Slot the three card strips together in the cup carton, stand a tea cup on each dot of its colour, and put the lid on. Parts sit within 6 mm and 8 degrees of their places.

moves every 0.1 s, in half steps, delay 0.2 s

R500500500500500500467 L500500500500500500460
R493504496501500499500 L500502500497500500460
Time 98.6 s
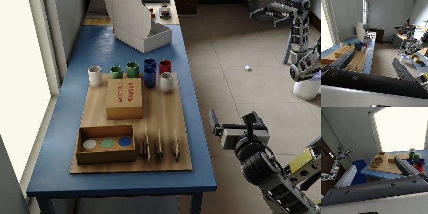C538 R600628554417507444444507583110e660693568 L552645430490507599599511509110e611690373

R480510492501502496500 L500506497496500499460
R462518482506502491500 L501514496490498499460
R440526473507504487500 L501522493484498496472
R423534467508504483500 L503528491477498495500
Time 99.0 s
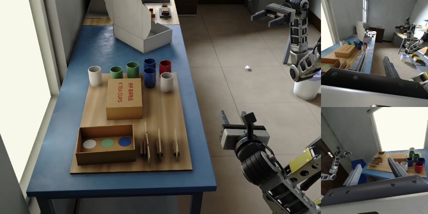C538 R595630552417511445445507583077e660693568 L552646430490511599599511509030e611689372

R416540463510506481500 L503532489474498495500
R413542463511506483500 L503534489472498495500
R413542463510506481500 L503536489472498495500
R412540462510506481500 L503534489472498495500
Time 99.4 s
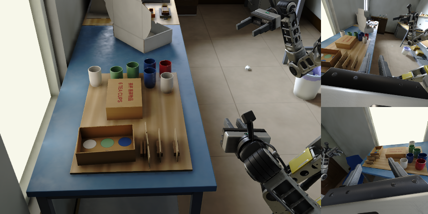C538 R578638544418525449449508586077e659687574 L553653428489529595599509509024e612685367

R412540462511506480500 L504534487472498495500
R413540463511506480500e447426543 L503534486472498495500
R417540465511506480500e435438529 L503536486473498493500
R427542466511506480500e425454511 L503534486473498493500
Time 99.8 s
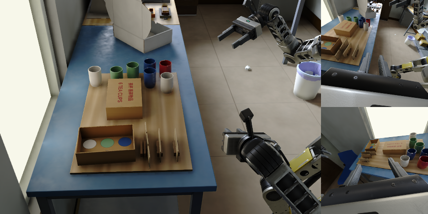C538 R560647536421541454453509588077e651673584 L554660425489548587599507509024e612681362

R443544467512508476500e419474494 L505534486472498495500
R460546470514508474500 L504534484472498495500
R474546469515508473500 L504534484472498495500
R484546471515508470500 L503532486470498493500
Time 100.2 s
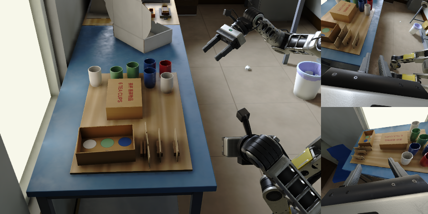C538 R547657529427558463459508591077e635667583 L554668422490566575600504509024e611677359

R488546472516510469500 L505532486470498493500e495470482
R488546472518510470500 L504532484472496495500e497470480
R488546472518508470500 L504532484472498495500e497472483
R490544473515508470500 L503530486474498495500e494472486
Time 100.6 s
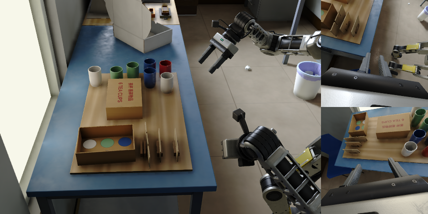C538 R544667523440576475467505594077e620666576 L555675419492580559599502510024e610672356

R491542475514508471500 L503526486477498495500e496476490
R493532479512506479500 L504520490484498496500e496488496
R494520486508504486500 L503512494489500497500
R498512493506502491500 L501508496493500499500
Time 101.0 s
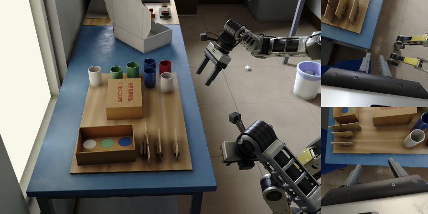C538 R542675517456589487473501596077e609665568 L556680416494589545599500512024e609667354

hold
hold
hold
B500500499
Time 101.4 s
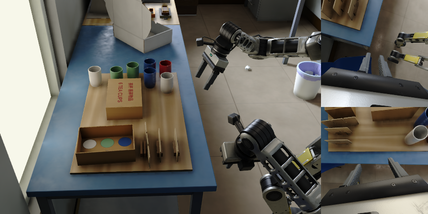C538 R542677516459591489473499596077e607665566 L556681415495591542599500512024e608667354

B501500492
B502500480
L500500503 B503500466
R500500503 B504500454
L500500503 B505500444
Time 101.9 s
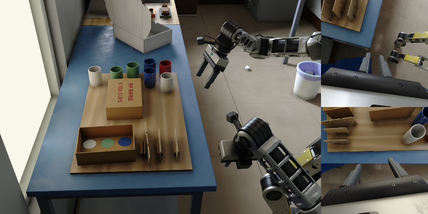C538 R543677521459591491477499597077e612665569 L554681420497591542600500508024e602667357

L499500501 B506500435
L499500501 B507499428
R501502501 B507499424
B507499424
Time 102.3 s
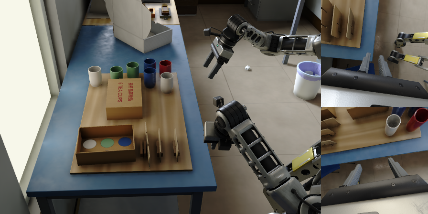C538 R553677542458591498494500600077e630665578 L546681441504591542600500490024e581667372

B507500425
L500500500 B507500429
B506500434
B505499443
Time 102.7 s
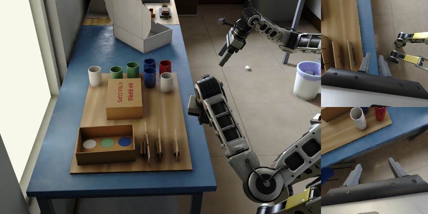C538 R571677566458591507517500599077e654665583 L541681469513591540595500468024e560667394

B504499454
R499498499 L500500497 B503500466
B502500479
R497500497 B502500491
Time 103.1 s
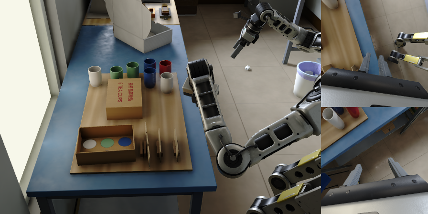C538 R587677581460591514532500595077e670665584 L541681489520591537589500454024e549667410

L499500499 B507500499
L499500499 B519500501
B532500501
B544500500
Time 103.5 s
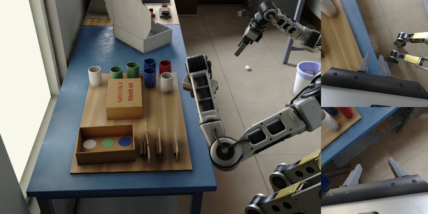C538 R588677583460591515535500594077e668665586 L540681493520591537587500452024e546667413

B553500500
B560500500
B564500500
B565500499
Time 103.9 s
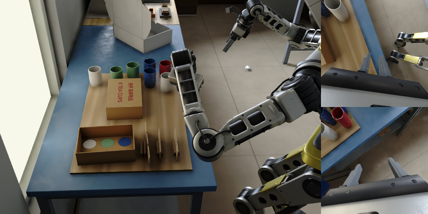C538 R572677596460591515535499594077e652665600 L525681505520591537588500452024e529667427

B564500499
B559500500
B552500501
B543500500
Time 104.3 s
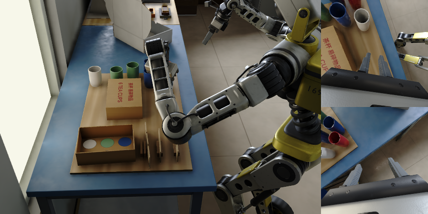C538 R551677614461591515535500594077e631665617 L504681523521591537587500451024e508667445

B533500500
B520500500
R501498499 B508500501
B501500507
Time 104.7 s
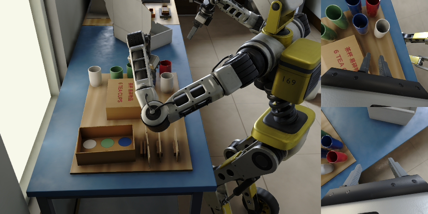C538 R538677625461591515535500594077e620665627 L491682535521591537587500452024e497667454

B500500519
R499500499 L499500499 B502500533
R496500499 B504500546
L500500497 B506500556
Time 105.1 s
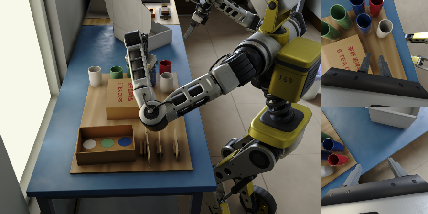C538 R533677623460591513531500595077e613665628 L489681531519591538589500455024e500667449

B507501565
B507501571
R499500499 B507501576
B507500577
